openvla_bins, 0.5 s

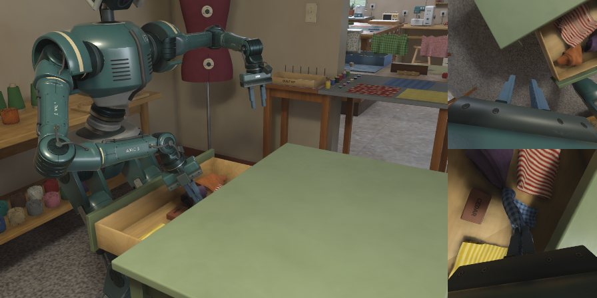R -80 148 1307, 45 79 41, 87 -49 -1, 4. L 129 -168 1611, 13 95 28, -95 20 -24, 31. Base. Camera 1362, -2 -94 -35

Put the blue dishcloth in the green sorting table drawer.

116 148 131 128 126 128 1 128 128 128 128 128 128 71 128 128 128
